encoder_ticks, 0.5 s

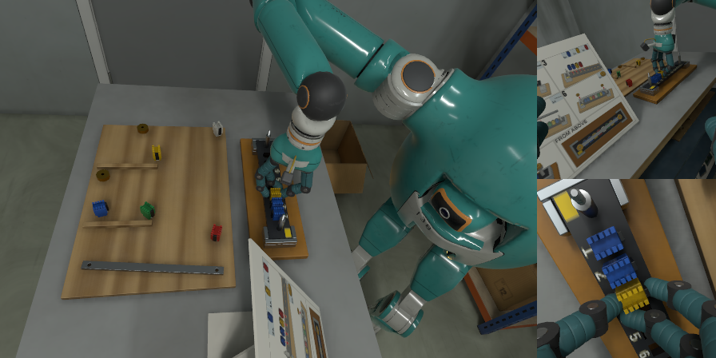R joints 93 103 -54 142 -80 86 -55, 357 -294 906, 9 -5 -99, 48 -87 9, 6, tips 0 -11 143, 12 22 148, -12 2 142. L joints 47 50 22 123 -63 77 -132, 419 159 1069, 15 -97 -20, -96 -9 -28, 126, tips 0 75 145, 12 -74 147, -12 -74 147. Torso joints 380. Base. Camera 716 -93 1439, -53 -34 -78, -68 72 15
3101,3222,1436,3659,1137,3024,1428,6,0,-11,143,12,22,148,-12,2,142,2583,2617,2303,3453,1327,2927,543,126,0,75,145,12,-74,147,-12,-74,147,380,0,0,2048

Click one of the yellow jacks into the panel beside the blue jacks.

3099,3221,1435,3658,1136,3024,1428,23,0,-22,144,12,28,147,-12,18,145,2582,2617,2303,3453,1327,2927,543,126,0,75,145,12,-74,147,-12,-74,147,380,0,0,2048
